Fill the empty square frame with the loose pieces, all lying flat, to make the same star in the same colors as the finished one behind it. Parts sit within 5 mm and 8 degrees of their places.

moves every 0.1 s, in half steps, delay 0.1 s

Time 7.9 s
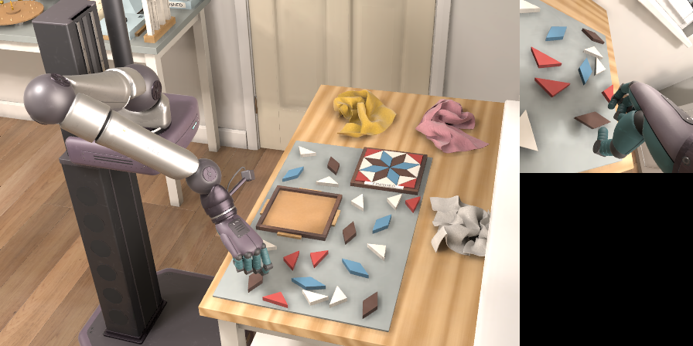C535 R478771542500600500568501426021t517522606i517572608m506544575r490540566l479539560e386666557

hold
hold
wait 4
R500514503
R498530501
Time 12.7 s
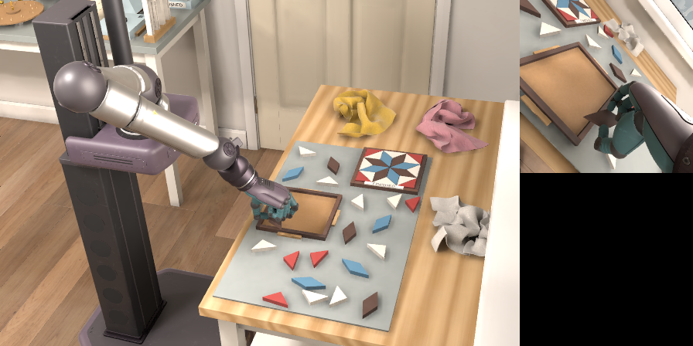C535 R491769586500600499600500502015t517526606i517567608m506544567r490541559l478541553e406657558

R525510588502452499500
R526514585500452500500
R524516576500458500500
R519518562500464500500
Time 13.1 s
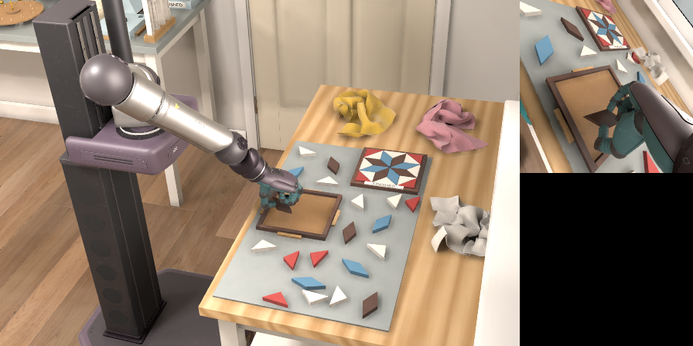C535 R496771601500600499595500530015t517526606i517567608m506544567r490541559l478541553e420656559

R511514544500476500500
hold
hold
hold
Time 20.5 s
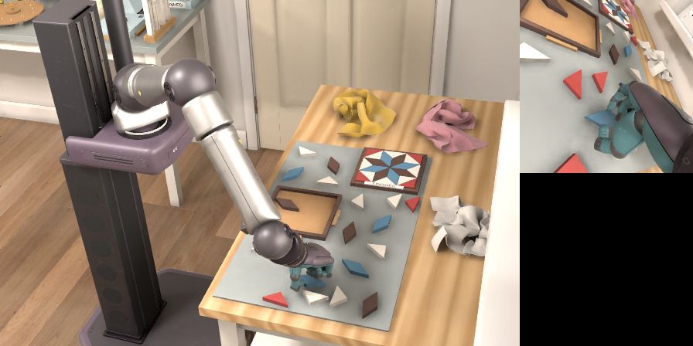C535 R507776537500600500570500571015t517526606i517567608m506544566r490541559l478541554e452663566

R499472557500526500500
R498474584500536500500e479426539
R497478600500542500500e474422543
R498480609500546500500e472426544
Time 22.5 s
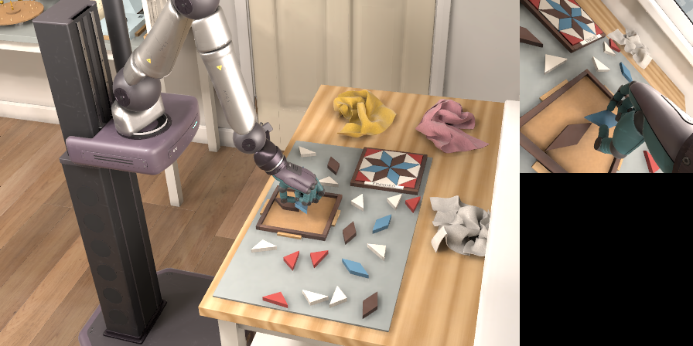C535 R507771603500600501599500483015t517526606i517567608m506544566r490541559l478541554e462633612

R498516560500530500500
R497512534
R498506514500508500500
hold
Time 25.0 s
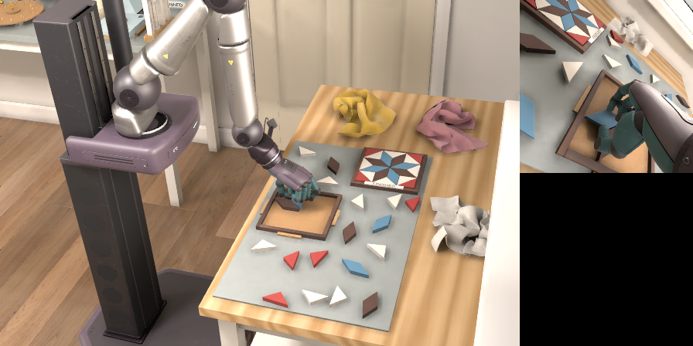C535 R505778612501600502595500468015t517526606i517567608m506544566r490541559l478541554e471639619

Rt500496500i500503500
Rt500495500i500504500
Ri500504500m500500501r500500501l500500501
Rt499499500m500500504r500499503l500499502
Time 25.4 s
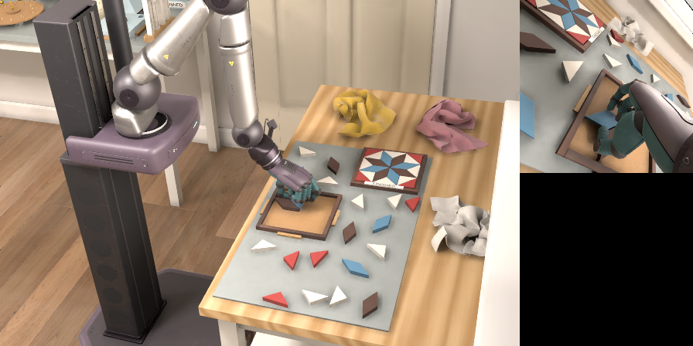C535 R505778611501600502595500468020t517522606i517571608m506544566r490541559l478541554e471639619

Ri499501500m500500506r500498503l500499504
Rm500500505r500498503l501499504
Rm500500503r500500502
Rm500500502r500500502
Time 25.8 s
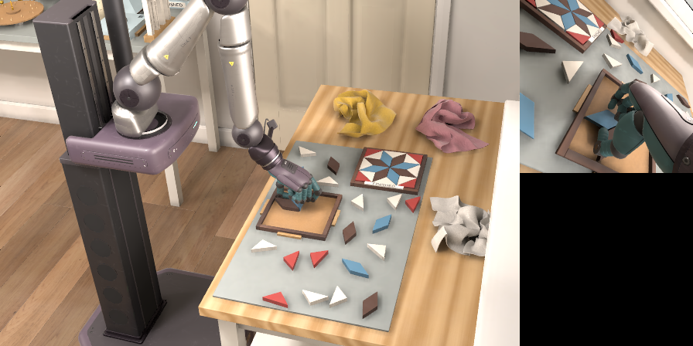C535 R505778611501600502595500468022t516521606i517572608m506543573r490539563l479539558e471639619

Rr500500502l500500501
Rr500500502
hold
Rr500501501
R498490501
R498476501497500502500
R505464511
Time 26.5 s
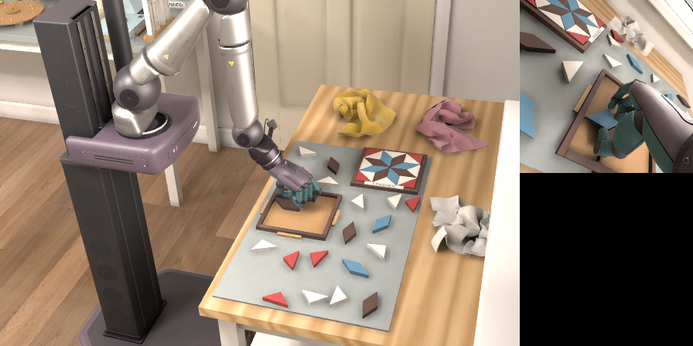C535 R505778612501600502595500468022t516521606i517572608m506543574r490540566l479539559e470638620

R518460529497500502500
R538464557
R556468583497498500500
R569476601
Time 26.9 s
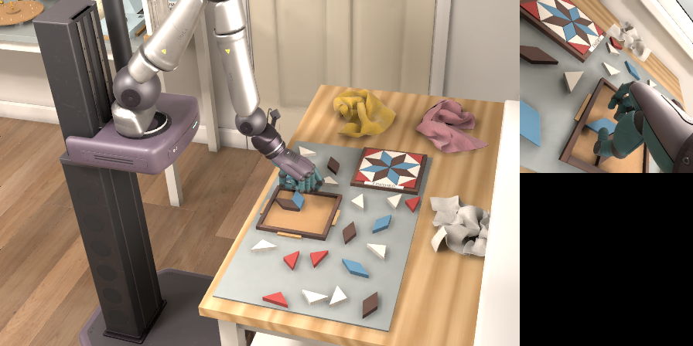C535 R509771617500600500595500468022t516521606i517572608m506543574r490540566l479539559e466633631

R574486609500496500500
R576498611
R576510611
R566518600
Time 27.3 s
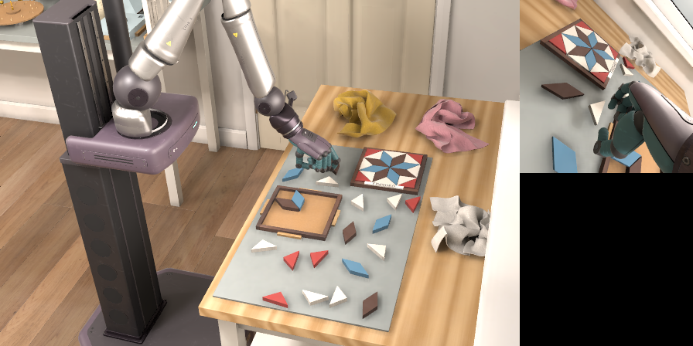C535 R522770636500600500595500469022t516521606i517572608m506543574r490540566l479539559e466636650

R553524582499498498500
R535522553
hold
R506504508
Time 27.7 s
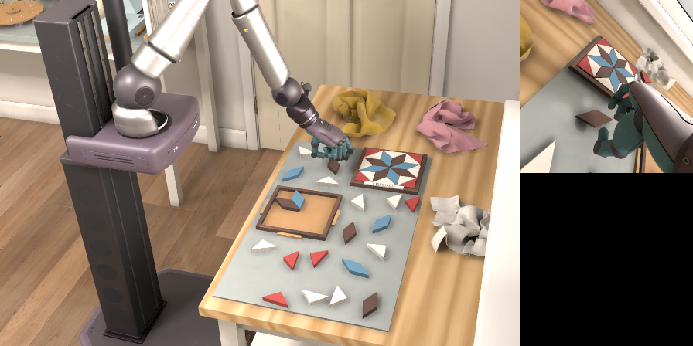C535 R531774649500600500595500470022t516521606i517572608m506543574r490540566l479539559e468642663

hold
hold
hold
R496514498
R496526498
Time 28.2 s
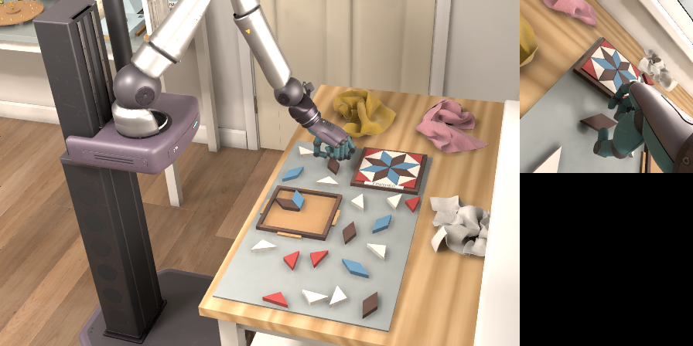C535 R531774650500600500595500470022t516521606i517572608m506543574r490540566l479539559e468642663

R498532497
R498524497502500499500
R498514497
R497506500
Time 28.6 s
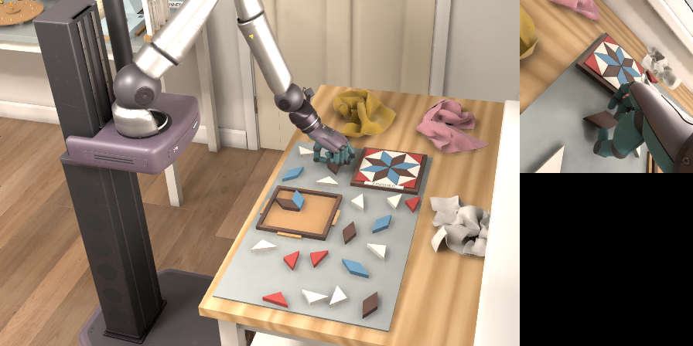C535 R531779649500600500595500470022t516521606i517572608m506543574r490540566l479539559e472645662

hold
Rt501505500i501495500
R499498498
Ri501495500
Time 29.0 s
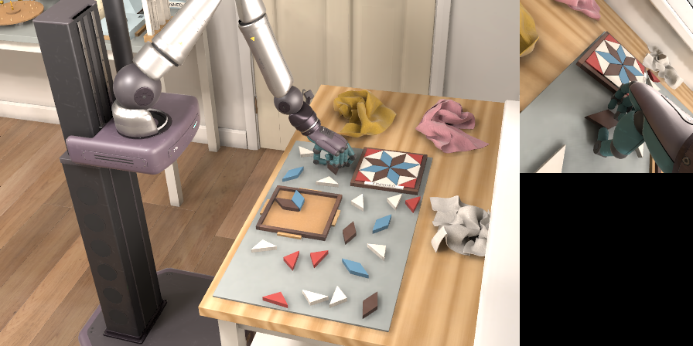C535 R531780650500600500595500470018t517524606i517570608m506543574r490540566l479539559e473646661

Rt500501500i500496500
Rt500499499i500498499r500500499
Rt500501499i500498499m500500497r500500497l500500497
Rt500503499i501497499
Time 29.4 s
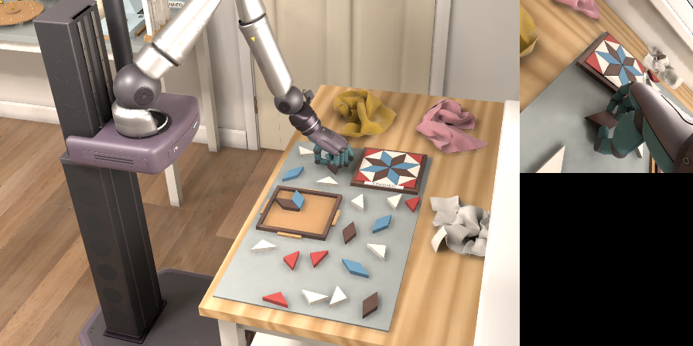C535 R531779649500600500595500470016t517524606i517567607m506543573r490540565l478539559e473646661

Rm500500497r500500497
Rm500500497r500500497l501501498
Ri500496499m500500497l501501498
Rm500500497r500501498l500501498
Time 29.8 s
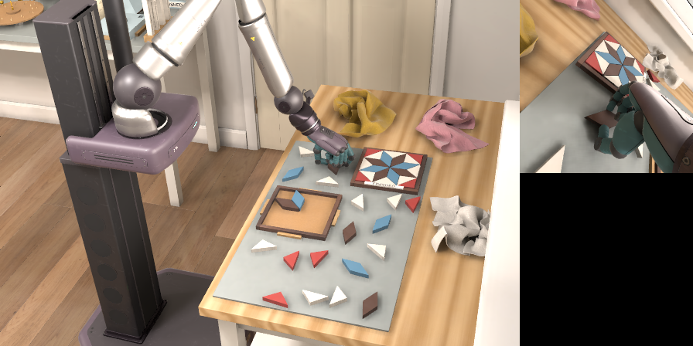C535 R531779649500600500595500470015t517526606i518567608m506544569r490540561l479540555e473646661

Rr500501498
hold
R497496500
R497490500
R497480500
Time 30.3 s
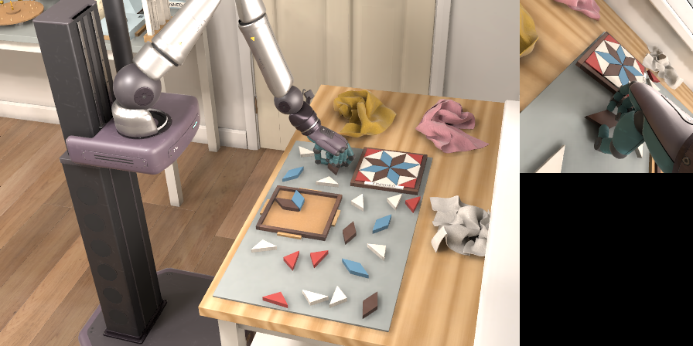C535 R531779649500600500595500470015t517526606i517567608m506544567r490541560l478541554e472645661

R497472500
R494466492500504500500
R489468478500514500500
R481470459500524500500
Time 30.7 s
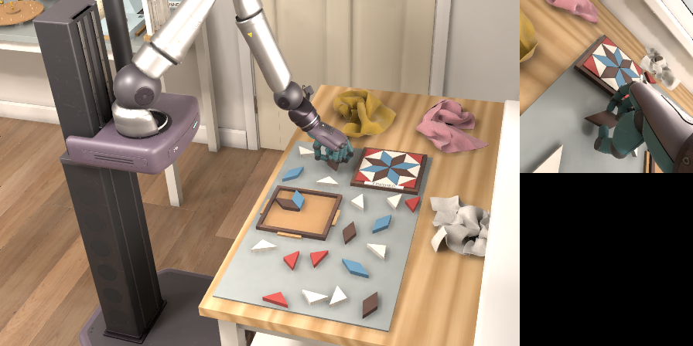C535 R531775649500600500595500469015t517526607i517567608m506544567r490541559l478541554e468642663

R473472441500534500500
R468474427500542500500
R466480421500544500500
R465486419500546500500
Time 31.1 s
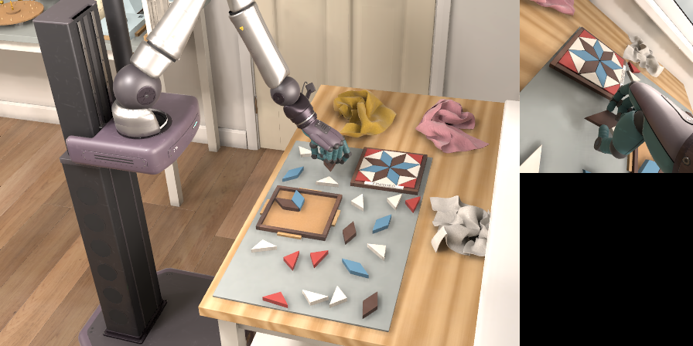C535 R527770639500600500587500451015t517526607i517567608m506544567r490541559l478541554e464641669

R463492416500546500500
R461498417500546500500
R461502417498546501500
R462508419498544501500
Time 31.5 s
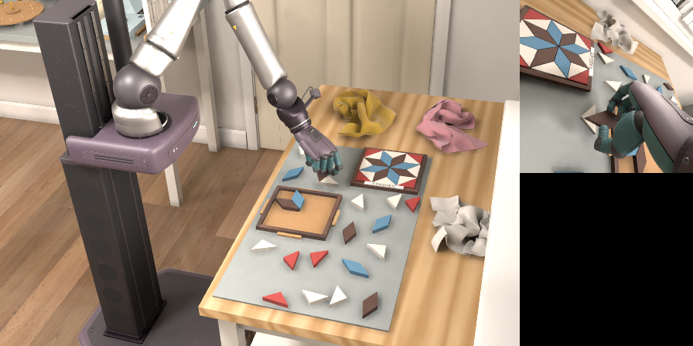C535 R521769625500600501571501429015t517526607i517567608m506544567r490541559l478541554e463646678

R465514419497544500500
R468518427499542498500
R473522441500534500500
R481518459500524500500
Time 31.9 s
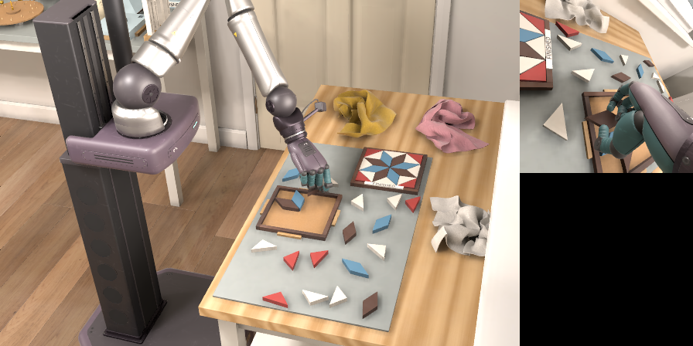C535 R516772612500600500550500414015t517526607i517567608m506544567r490541559l478541554e466658687

hold
hold
hold
hold
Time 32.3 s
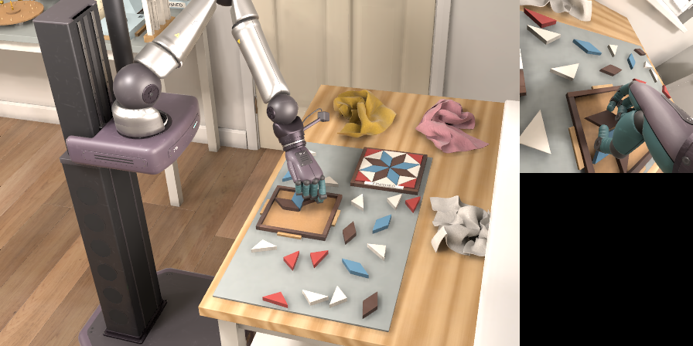C535 R514774608500600500543500410015t517526607i517567608m506544567r490541559l478541554e467662688

R497506500500502497500
R497512500502504496500
R497514500502504496500
R496510501
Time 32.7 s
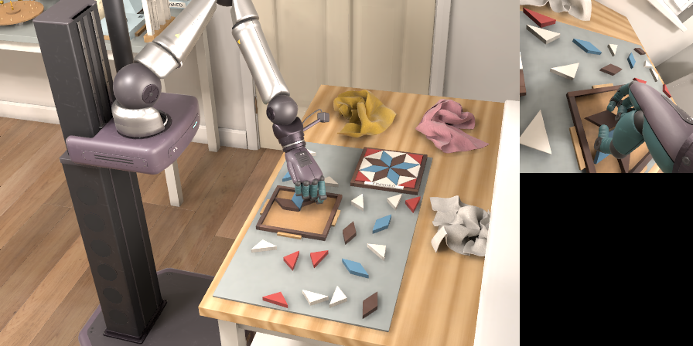C535 R514775608501600501542500409015t517526607i517567608m506544567r490541559l478541554e468661686

R493504500
R490502500
R491506501
R494510499
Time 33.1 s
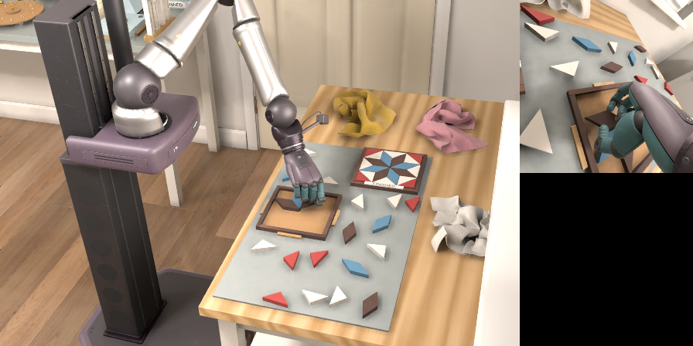C535 R513776609502600501541500409015t517526607i517567608m506544567r490541559l478541554e469660685

R497512500
R497510500i501497498m500500499
R497506500t500501500i500499500
Rt500499500i500501500m500500501
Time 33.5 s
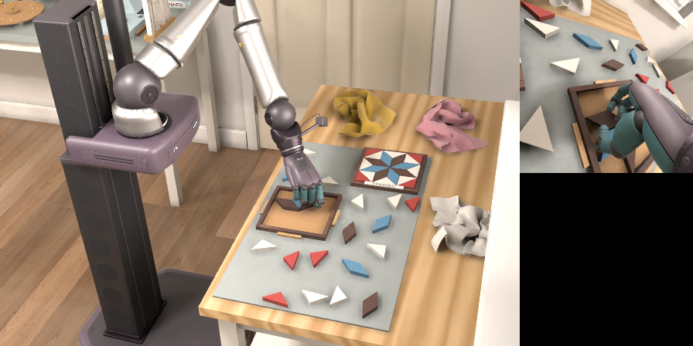C535 R513778609502600501541500409015t517526607i517567608m506544567r490541559l478541554e470660683

Rt499496501i499503500m500500501
Rt499494502i499505500
Rt500496500
Rt500499499m500500503r500500502l500500502
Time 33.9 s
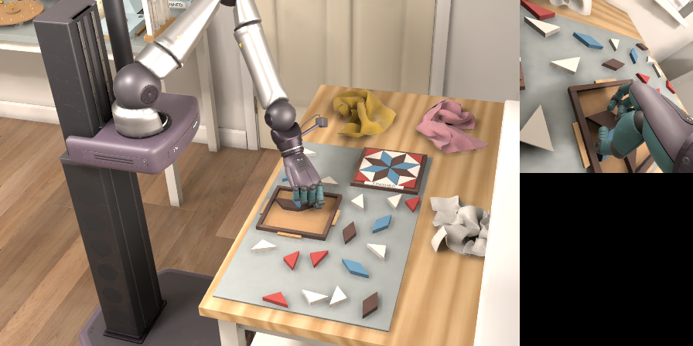C535 R513778609502600501541500409021t516521608i517571608m506544567r490541559l478541554e470660683

Rm500500505r500500503
Ri500500499m500500505r499500504l500500503
hold
Rm500500502r500500502
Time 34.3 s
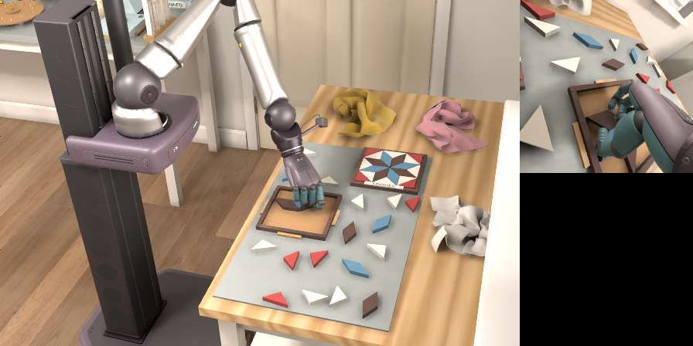C535 R513778609502600501541500409022t516521607i517572608m506543572r490541563l478541557e470660683

Rr500500502l500500501
hold
Rr500499501l500499501
Rr500499501
R498492497l501499501
R499476498500500503500
R496464508498502504500
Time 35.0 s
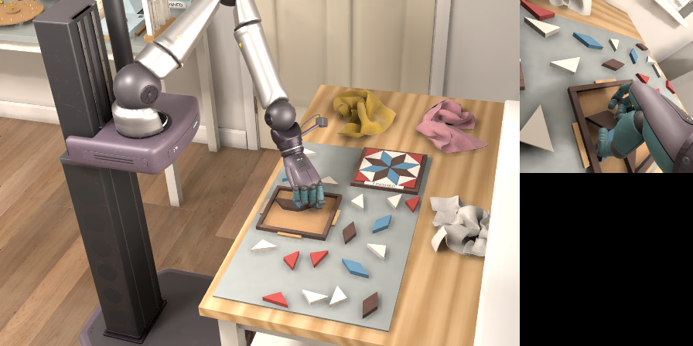C535 R513777609502600501541500409022t516521607i517572607m506543574r490540566l478539559e469661685

R491460526
R483462549498504501500
R476468571500506500500e405554598
R473476587500508500500
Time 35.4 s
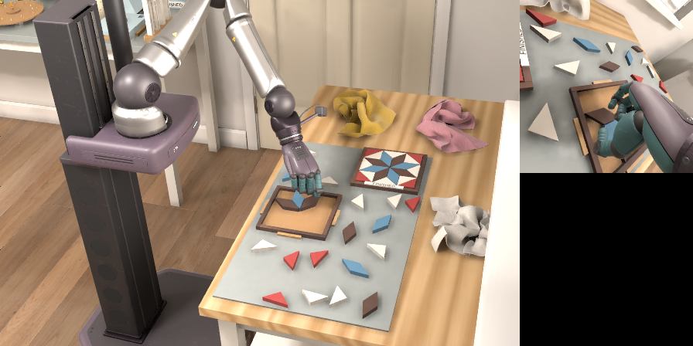C535 R511771616500600500540500408022t516521607i517572607m506543574r490540566l479539559e457668700

R470486597500508500500
R469498598500508500500
R469510598500508500500
R473520587
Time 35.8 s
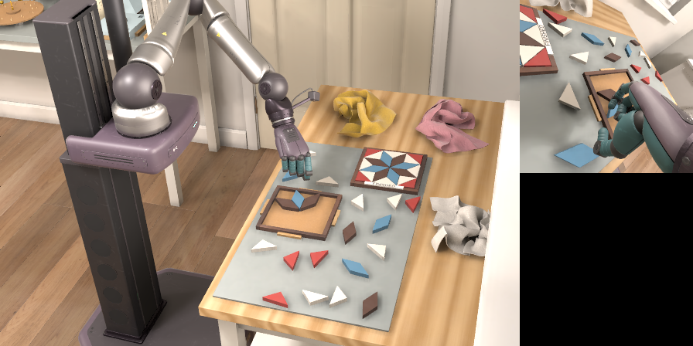C535 R506770632500600500535500406022t516521607i517572607m506543574r490540566l479539559e438678714

R480526568501506502500
R487524544
hold
R496506508
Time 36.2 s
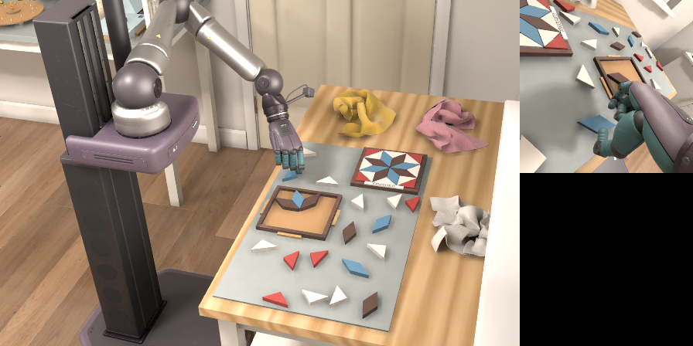C535 R503774642500600500533500405022t516521607i517572607m506543574r490540566l479539559e429684717

hold
hold
hold
R500514497e501516504
R500526497
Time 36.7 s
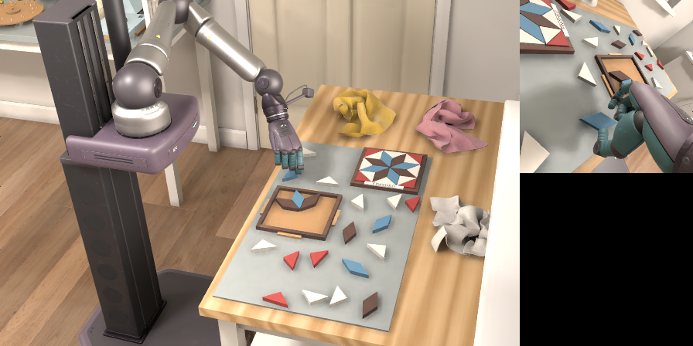C535 R503774642500600500533500405022t516521607i517572607m506543574r490540566l479539559e429685717

R500532497
R499526498
R499516498
hold
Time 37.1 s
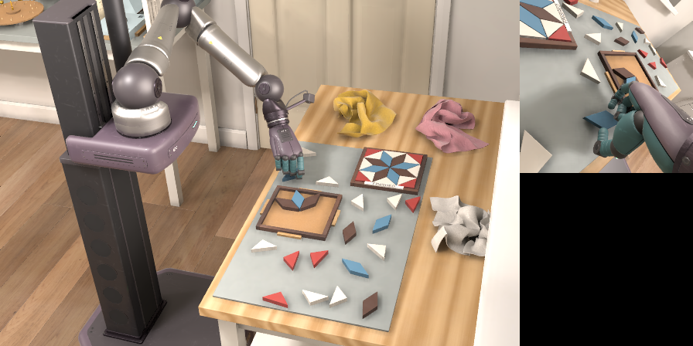C535 R503779642500600500533500405022t516521607i517572607m506543574r490540566l479539559e431688718

hold
Rt501505500i501495500
hold
Ri501495500
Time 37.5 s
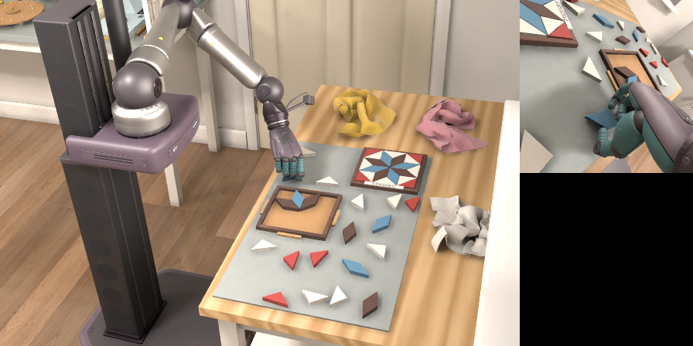C535 R503779642500600500533500405018t517523607i517570607m506543574r490540566l479539559e431688718

Rt500502500i500495501
Rt500499499i500499499
Rt500500499i500498499m500500497r500500497l500500498
Rt500501499
Rt500504499i500497499m500500497r500500497l501500497
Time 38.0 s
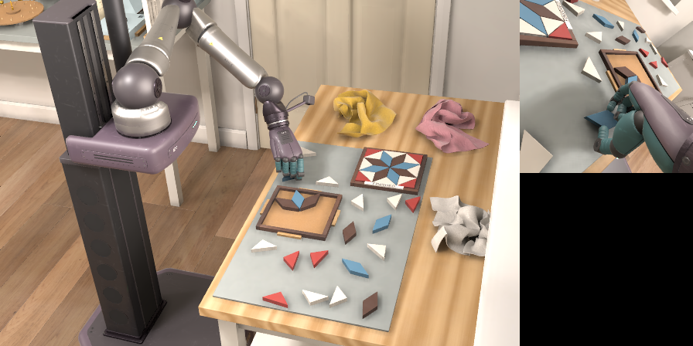C535 R503779642500600500533500405016t517524606i517567607m506543573r490540565l479539559e431688718

Rm500500497r500500497
R499500498499500498500m500500497l501501498
Rt500502499m500500497r500501498l500501498
Rr500501498
